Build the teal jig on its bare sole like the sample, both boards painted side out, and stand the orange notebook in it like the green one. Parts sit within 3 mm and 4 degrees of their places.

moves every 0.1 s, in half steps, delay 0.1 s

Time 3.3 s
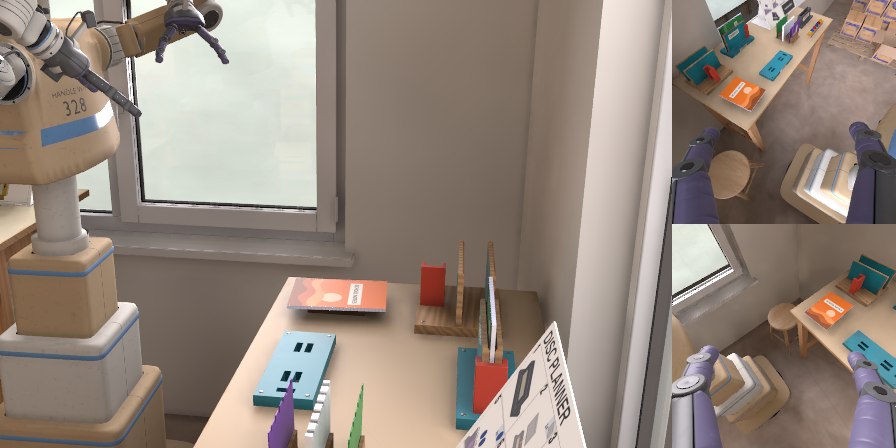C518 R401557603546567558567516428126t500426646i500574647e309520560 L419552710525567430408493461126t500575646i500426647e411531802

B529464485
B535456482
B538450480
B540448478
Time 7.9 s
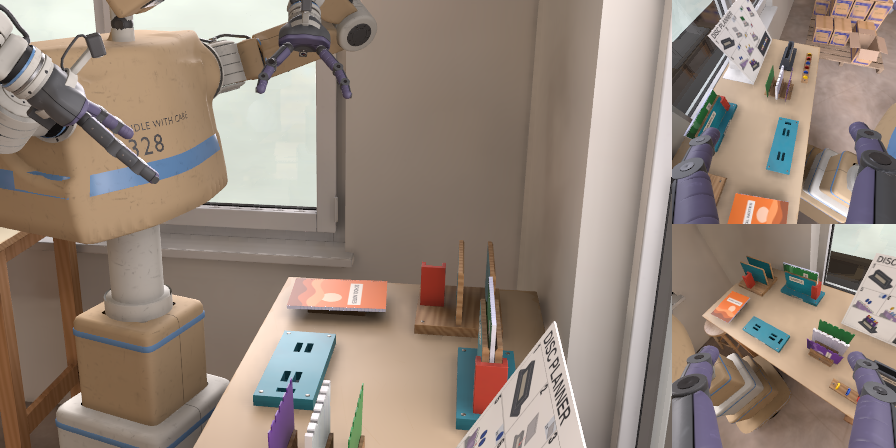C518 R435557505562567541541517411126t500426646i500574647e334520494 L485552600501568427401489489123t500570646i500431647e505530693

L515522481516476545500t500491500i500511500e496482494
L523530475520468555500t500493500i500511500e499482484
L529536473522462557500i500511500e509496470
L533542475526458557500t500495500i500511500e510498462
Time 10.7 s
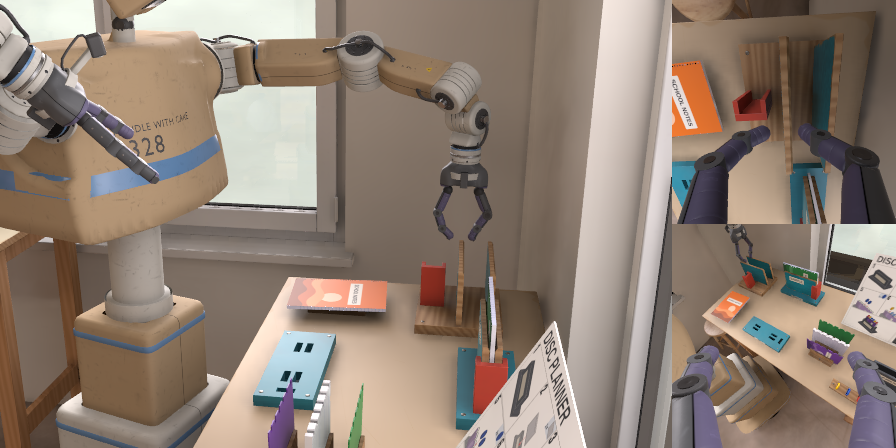C518 R435557505562567541541517411126t500426646i500574647e333520494 L561629636499600500599501485028t500522646i500478646e511546654

hold
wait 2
L496496504
L494496506
hold
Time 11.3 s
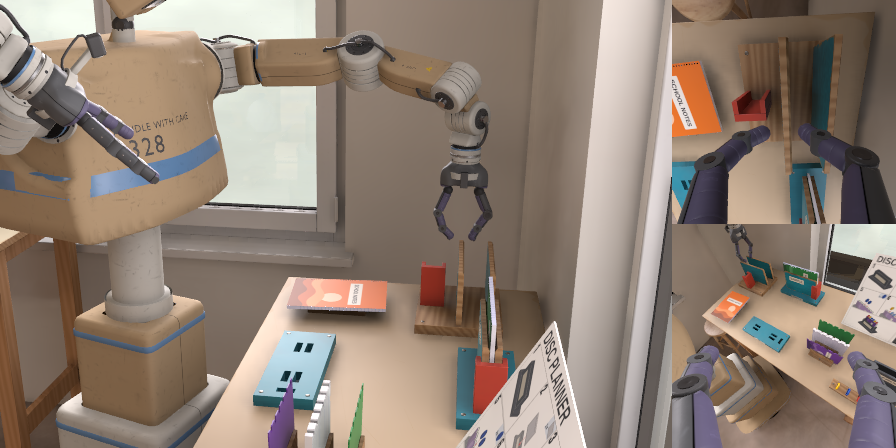C518 R435557505562567541541517411126t500426646i500574647e333520494 L561629636500600500599500484028t500522646i500478646e511546655

hold
hold
L498508502
L498522502
L500542500
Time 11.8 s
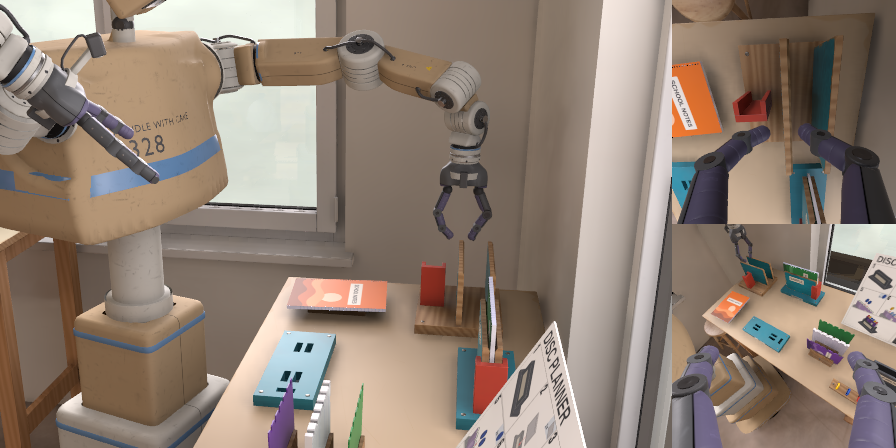C518 R435557505562567541541517411126t500426646i500574647e333520494 L561630636500600500599500484028t500522646i500478646e511548655

L502552502t500495500i500504500
L502546500
L500534502t500495500
L498526502t500495500i500504500
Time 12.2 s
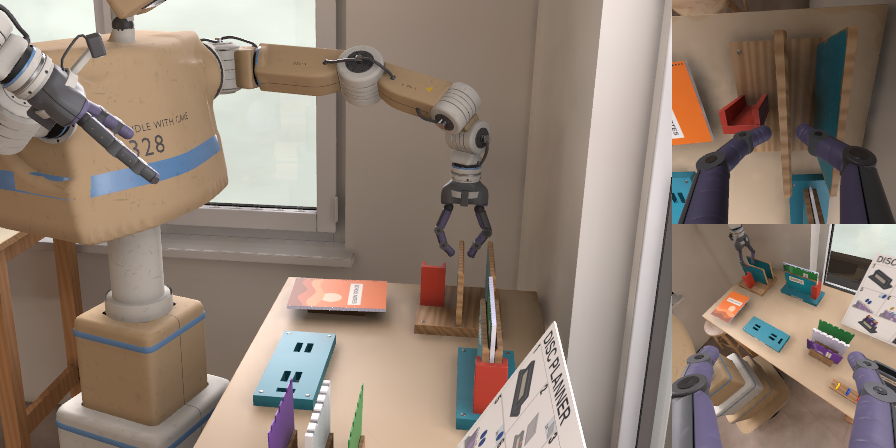C518 R435557505562567541541517411126t500426646i500574647e333520494 L562640636499600500599501484020t500518646i500481646e510555651

L496520504t500495500i500504500
L496512502t500495500i500504500
Lt500495500i500504500
Lt500495500i500504500
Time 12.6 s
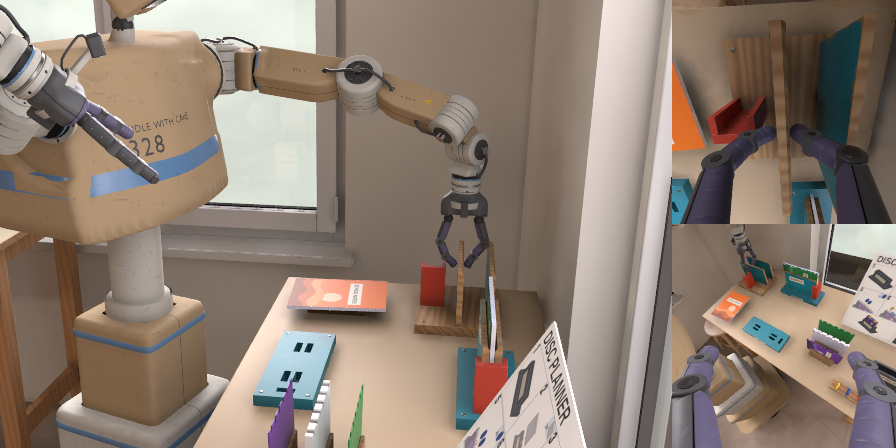C518 R435557505562567541541517411126t500426646i500574647e333520494 L562644636499600500599501484011t500513646i500485646e510558650

Lt500497500i500504500
Lt500492496i500512495
Lt500484491i500525487
L496496504t500477486i500534479
L496486504i500533480
L496476502t500478487i500533480
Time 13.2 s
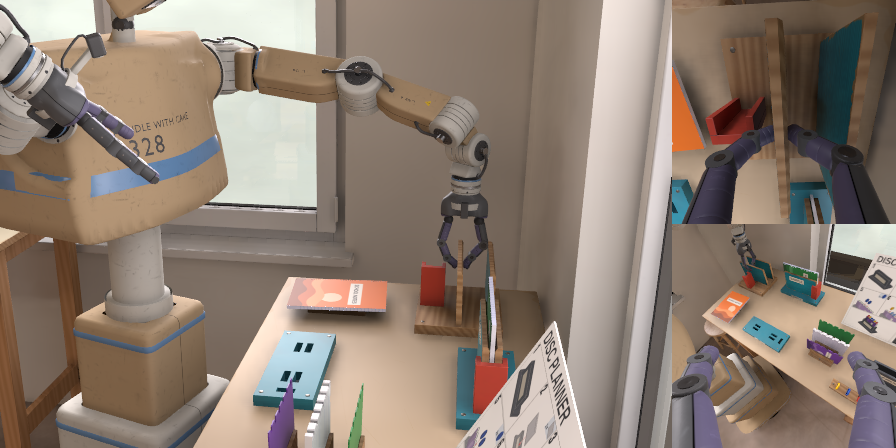C518 R435557505562567541541517411126t500426646i500574647e333520494 L562644636500600500599500484005t500509645i500488646e510557650

L496468502t500478488
L496462504
L496448504
L494430502
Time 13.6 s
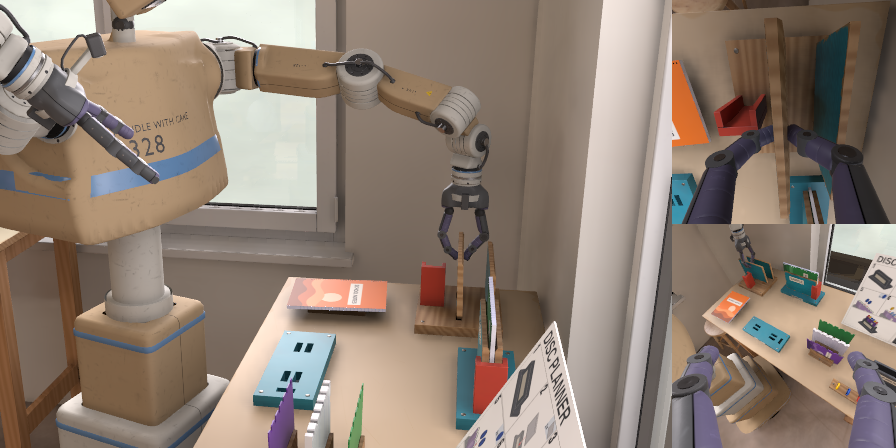C518 R435557505562567541541517411126t500426646i500574647e333520494 L562638636500600500599500484005t500509645i500488646e511552652

L492404500500502500500
L486386497500510500500
L465400481500532500500e491416518
L444428464500556502500
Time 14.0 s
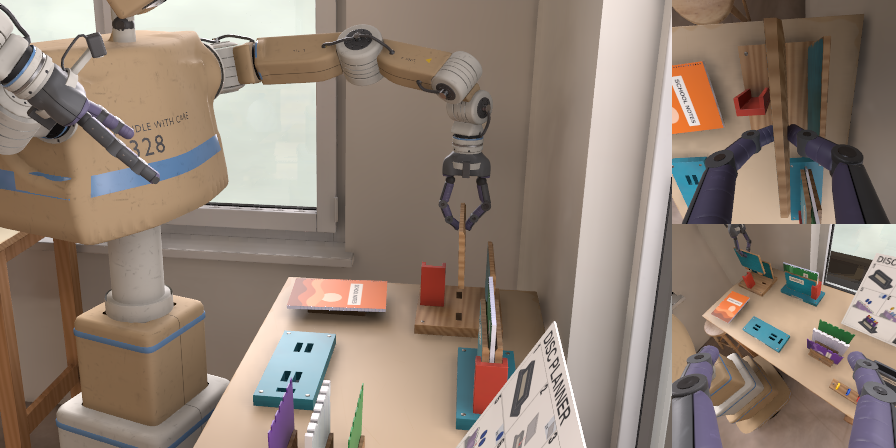C518 R435557505562567541541517411126t500426646i500574647e333520494 L561618634501600500598499479005t500509645i500488646e510536656

L432466457500570502500
L430492453500576502500
L430504451500578500500
L432506451500576500500
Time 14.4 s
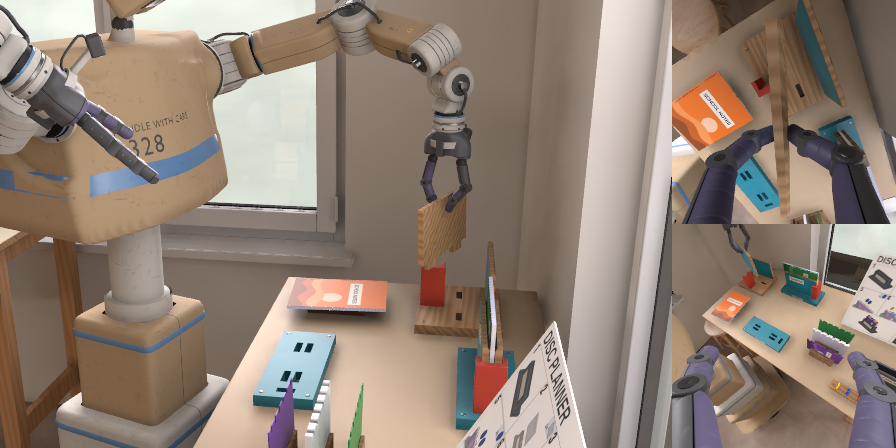C518 R435557505562567541541517411126t500426646i500574647e333520494 L548612625500600501575500433005t500509645i500488646e508528660

L432506453500574502500
L432506451500576502500
L434506451498576502500
L434506453498574502500
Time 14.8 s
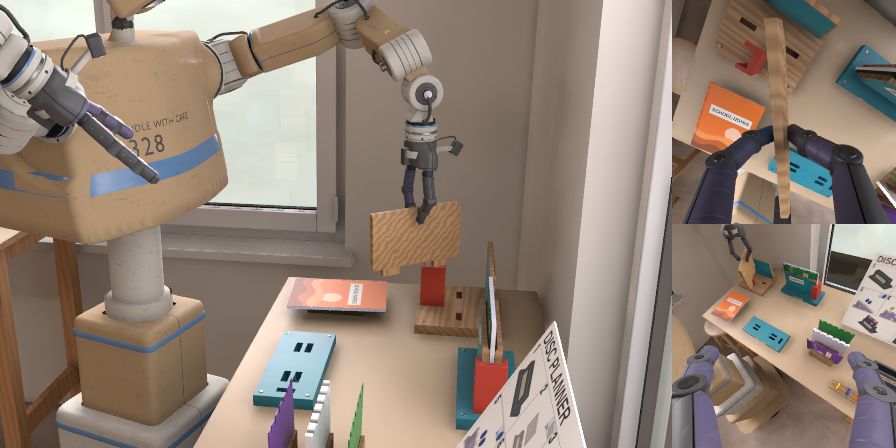C518 R435557505562567541541517411126t500426646i500574647e333520494 L534614613501600501528501404004t500509645i500488646e507525657

L432506453498574502500
L432504453500574500500
L432506451500576500500
L432506449498578500500
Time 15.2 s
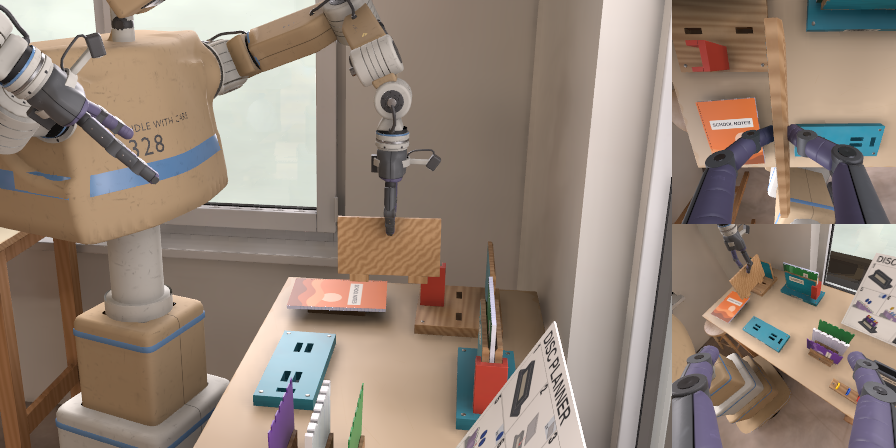C518 R435557505562567541541517411126t500426646i500574647e333520494 L520616603501600501475501403004t500509645i500488646e504523649

L432506451498578502500
L436504455500574502500
L434504453500574500500
L432506451500576500500
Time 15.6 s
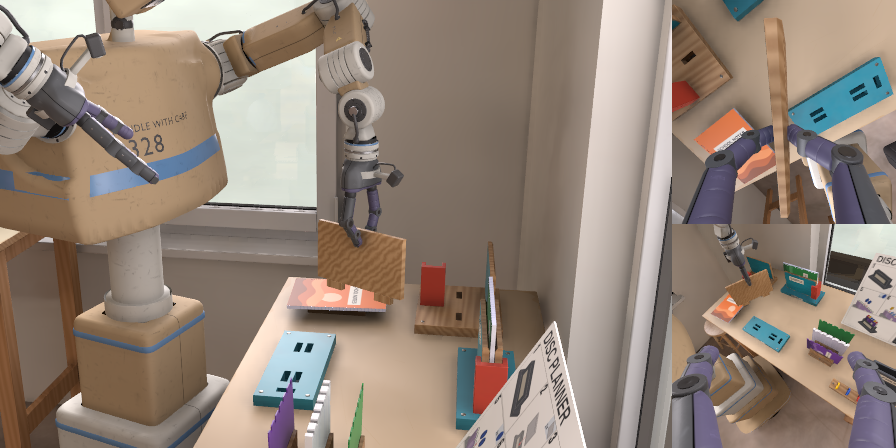C518 R435557505562567541541517411126t500426646i500574647e333520494 L507618592500600501427501431004t500509645i500488646e500522639

L432512451498578500500
L436518453498574502500
L438532457498570502500
L442546460500564500500
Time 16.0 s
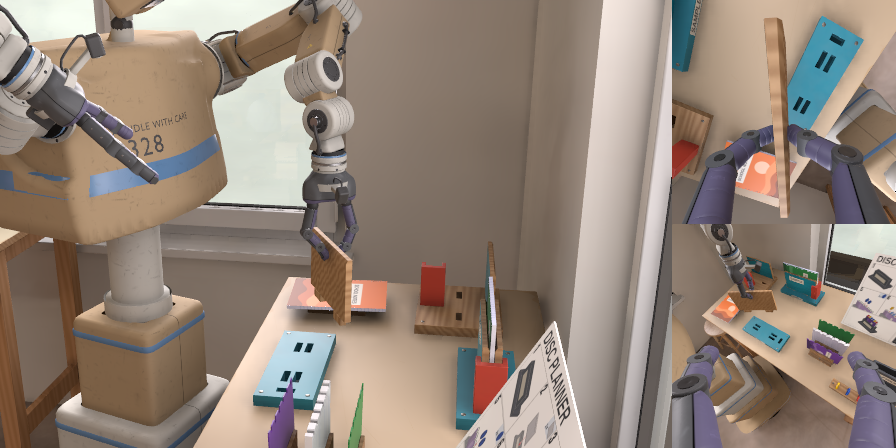C518 R435557505562567541541517411126t500426646i500574647e334520494 L493621581500600500402500480004t500509645i500488646e493523627

L455560468498550500500
L467566477498536500500
L486552491498518500500
L492538500500508500500
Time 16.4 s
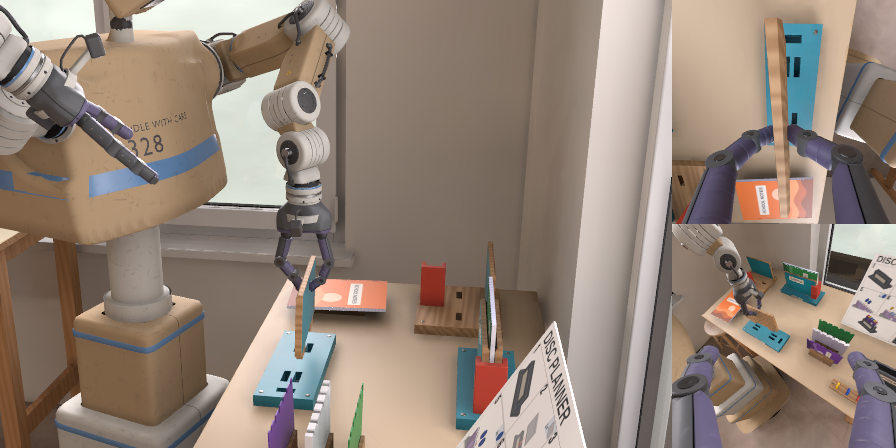C518 R435557505562567541541517411126t500426646i500574647e334520494 L484635574500600500401500514004t500509645i500488646e489532619

L498516504
L498504504
hold
hold
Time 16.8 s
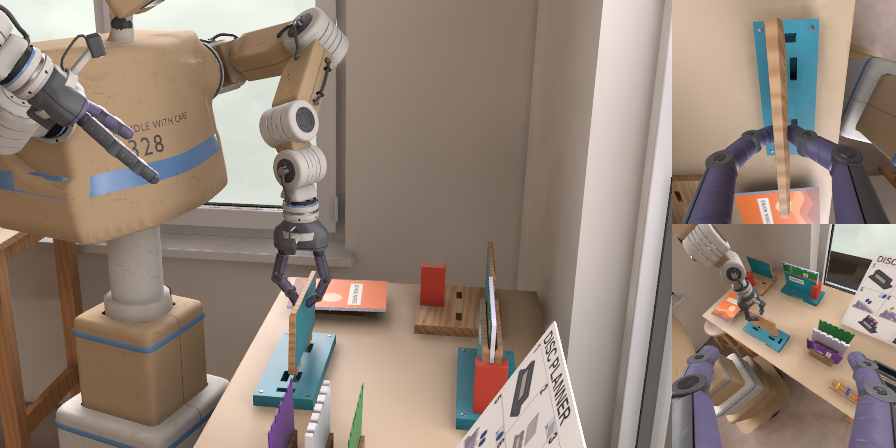C518 R435557505562567541541517411126t500426646i500574647e334520494 L484638574500600500401500515004t500509645i500488646e489533618

hold
hold
L502496502
hold
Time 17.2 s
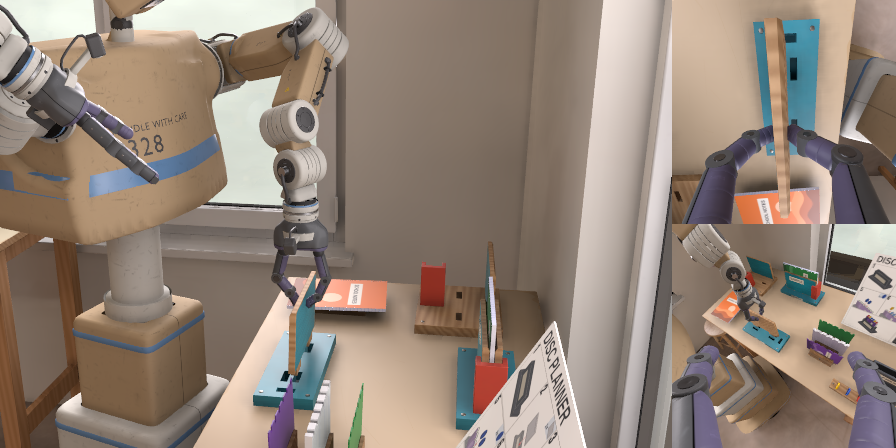C518 R435557505562567541541517411126t500426646i500574647e334520494 L484638574500600500401500515004t500509645i500488646e489533618

L500496504
L500496504
hold
hold
L498500500500500496500e500512496
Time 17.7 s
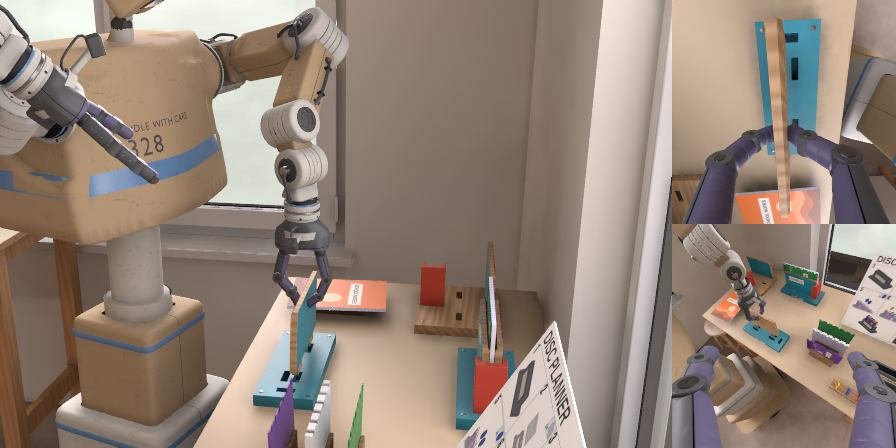C518 R435557505562567541541517411126t500426646i500574647e334520494 L485638574500600500401500515004t500509645i500488646e489533618

L496504498500502492500e498516492
L496504498e496510492
hold
hold
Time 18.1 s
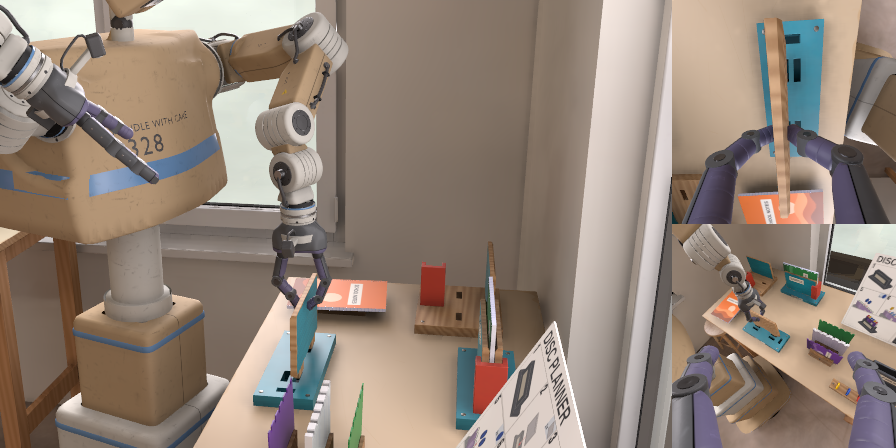C518 R435557505562567541541517411126t500426646i500574647e333520494 L484639573504600500401503516004t500509645i500488646e489535617

hold
Lt500479488i500534479
hold
L498500504498498500500
L498506504
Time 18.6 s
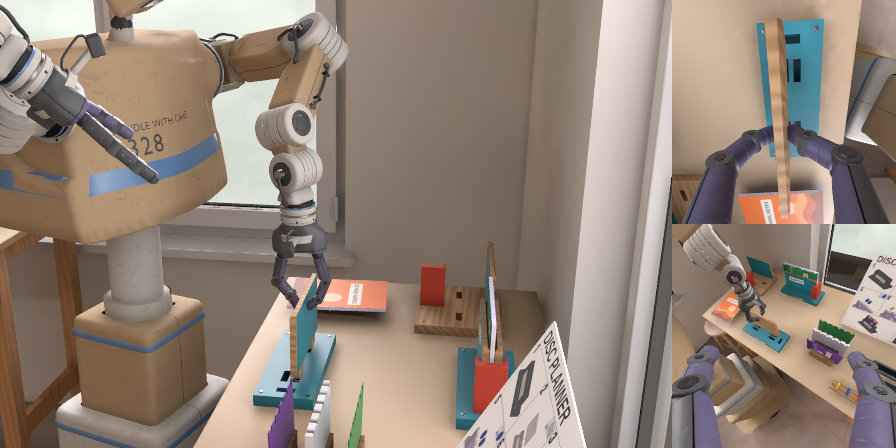C518 R435557505562567541541517411126t500426646i500574647e334520494 L484640573503600500401503515004t500509645i500488646e489536617

L498508504
L498508504
L498510502
L498514502e502518498
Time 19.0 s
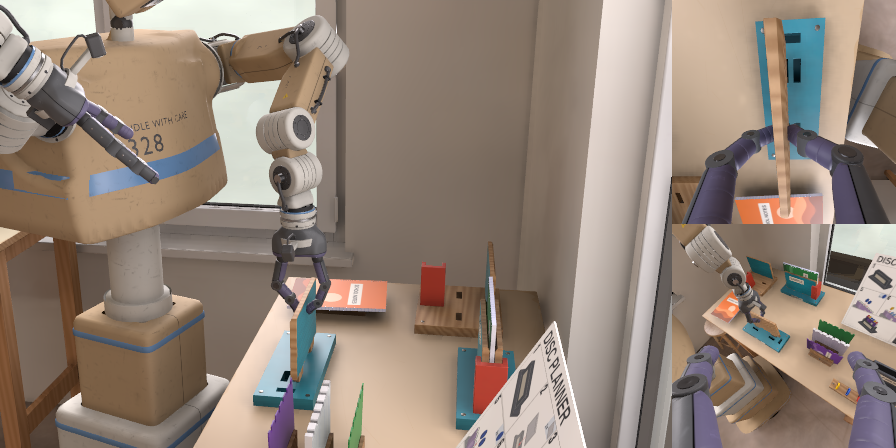C518 R435557505562567541541517411126t500426646i500574647e334520494 L484641574503600499401504515004t500509645i500488645e490537617

L500518500e504526498
R500498502 L500522500t500478488i500533481e502528496
Le504516500
hold
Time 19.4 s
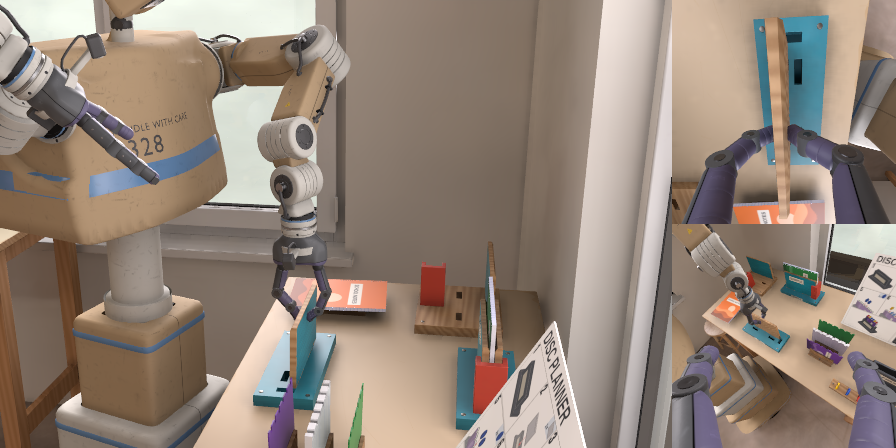C518 R435557504562567541541517411126t500426646i500574647e334520494 L484645573503600499401503515004t500509645i500488645e491541617

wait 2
Lt500483491i500526487
Lt500494498i500509497
Lt500501500i500499500
Lt500503500i500497500
Lt500503500i500497500
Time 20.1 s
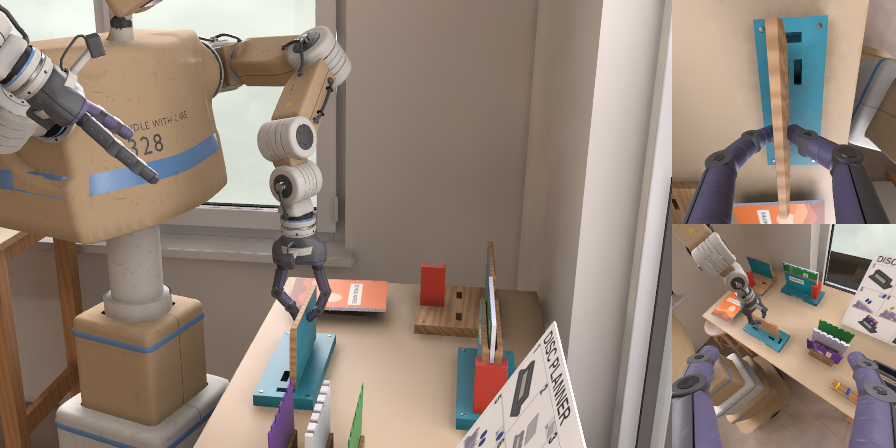C518 R435557505562567541541517411126t500426646i500574647e333520494 L484645573503600499401503515008t500510645i500486646e491541617

hold
L498496502
L498486502i500501500
L498474502t500507500i500497500
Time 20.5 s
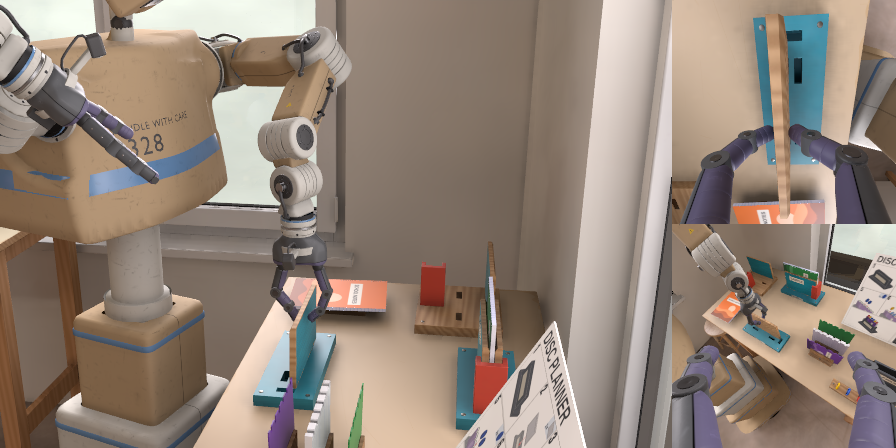C518 R435557505562567541541517411126t500426646i500574647e333520494 L484645573503600499401503515012t500513645i500484646e491541617

L498454502t500509500i500495500
L502438504500498500500
L517426515502482502500i500496500
L535424527504462504500
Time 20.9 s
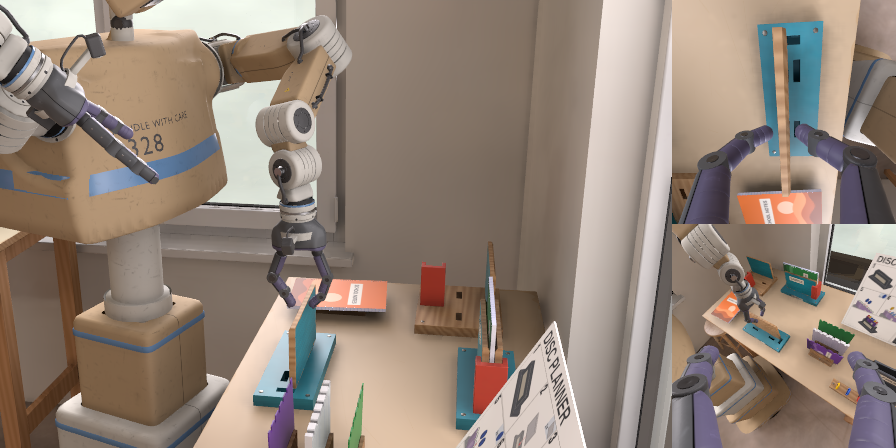C518 R435557505562567541541517411126t500426646i500574647e333520494 L485635574503600499401504513025t500521645i500480646e492533621

L554446540506444504500t500501500
L568472549508432506500
L574488555508426508500
L574494555506424508500
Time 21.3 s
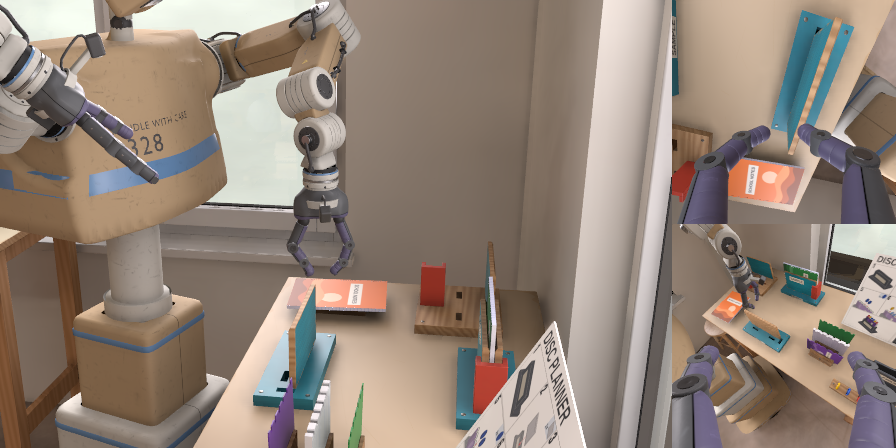C518 R435557505562567541541517411126t500426646i500574647e334520494 L497625582499600504404500471027t500522645i500478646e498531630

L572494553506424508500
L572494555504424510500
L574494557502424510500
L574494555502424508500
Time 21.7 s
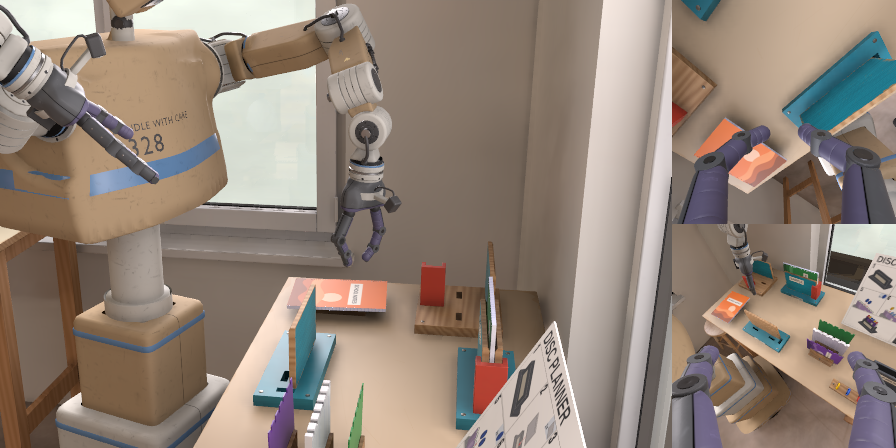C518 R435557505562567541541517411126t500426646i500574647e333520494 L512624593489599504434496425027t500522645i500478646e505534640

L572494555500426508500
L572494555498426508500
L572494557496424508500
L572494557496424508500
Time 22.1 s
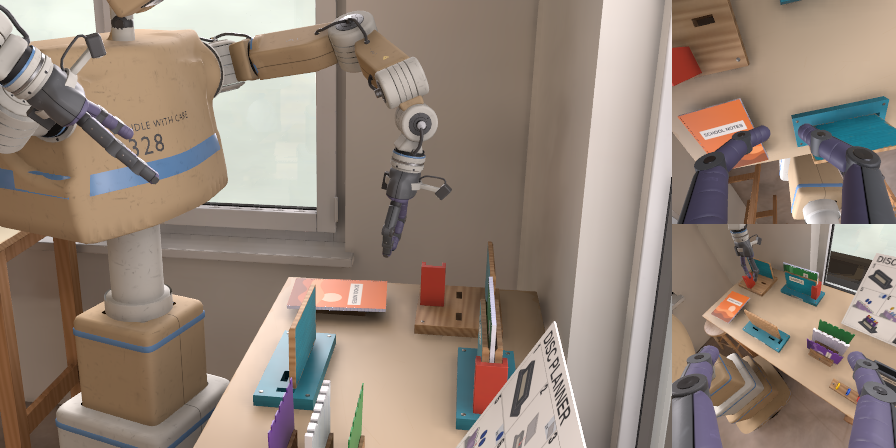C518 R435557505562567541541517411126t500426646i500574647e333520494 L527624604482598496484493402027t500522645i500478646e509538650

L572494557494424508500
L572494555494424506500
L570494557492424504500
L570494557492424504500
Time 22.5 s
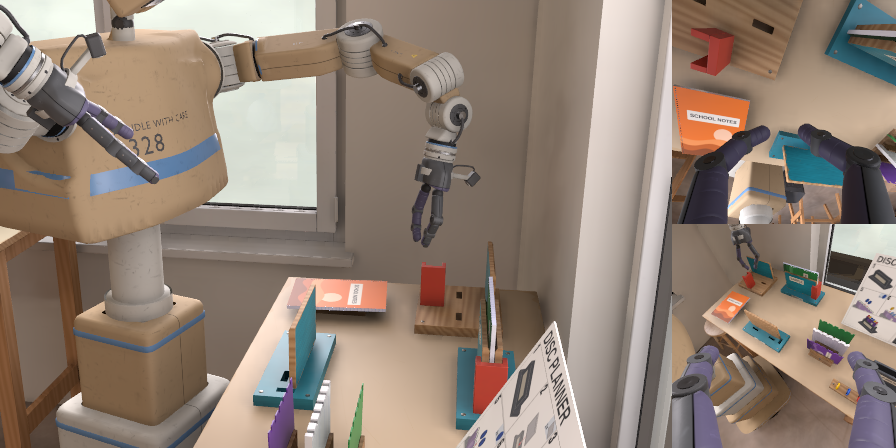C518 R435557505562567541541517411126t500426646i500574647e333520494 L543623615483597482539490408027t500522646i500478646e511542660

L570496557490426502500
L574498557490424502500
L574502559490424500500
L572502557492430498500
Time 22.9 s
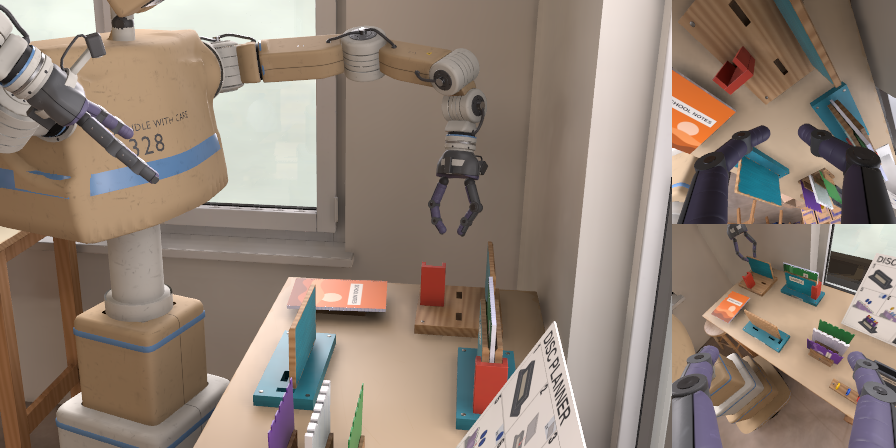C518 R435557505562567541541517411126t500426646i500574647e333520494 L559622626494595468581486443027t500522646i500478646e512546669

L568508555492438498500
L558512546494452496500
L541514532498470496500
L525512519500484498500
